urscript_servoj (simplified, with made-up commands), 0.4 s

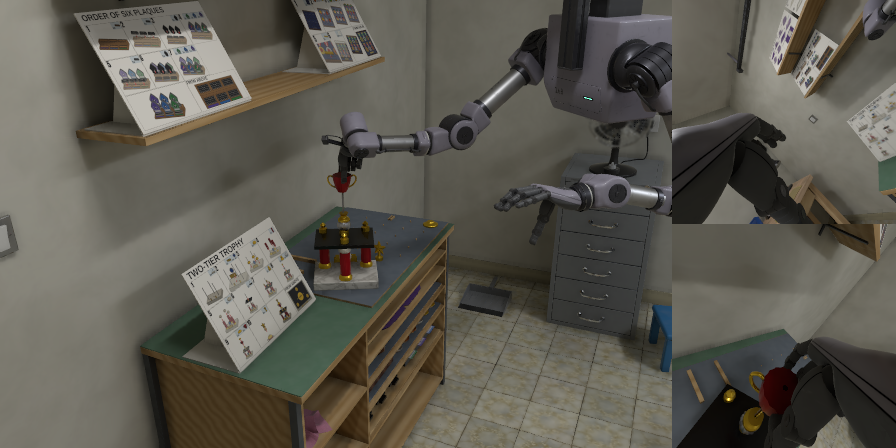R joints 47 -1 49 -38 -100 107, 622 -376 355, 12 -4 -99, -33 -94 0, 33, tips 15 14 112, 24 78 113, 5 45 63, -12 43 55, -28 41 51. L joints -30 12 136 0 -20 0, 420 286 427, 76 4 -65, -65 20 -73, 96, tips 15 12 123, 26 -105 124, 5 -106 125, -16 -106 122, -40 -102 103. Torso joints 681. Base. Camera 1173 1404 975, -26 -89 -38, -95 30 -4
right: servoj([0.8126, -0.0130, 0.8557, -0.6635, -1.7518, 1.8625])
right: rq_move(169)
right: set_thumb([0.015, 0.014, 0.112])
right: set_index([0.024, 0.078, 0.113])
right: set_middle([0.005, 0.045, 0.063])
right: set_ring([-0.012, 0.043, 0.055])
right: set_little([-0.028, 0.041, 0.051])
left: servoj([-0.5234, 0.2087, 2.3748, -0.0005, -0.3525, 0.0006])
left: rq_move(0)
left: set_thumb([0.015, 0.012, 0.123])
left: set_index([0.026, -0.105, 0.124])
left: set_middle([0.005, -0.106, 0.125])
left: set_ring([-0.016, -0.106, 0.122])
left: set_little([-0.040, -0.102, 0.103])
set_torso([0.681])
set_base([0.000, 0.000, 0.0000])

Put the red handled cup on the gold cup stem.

right: servoj([0.8004, -0.0130, 0.7623, -0.6544, -1.6683, 1.9278])
right: rq_move(209)
right: set_thumb([0.018, 0.029, 0.110])
right: set_index([0.023, 0.064, 0.110])
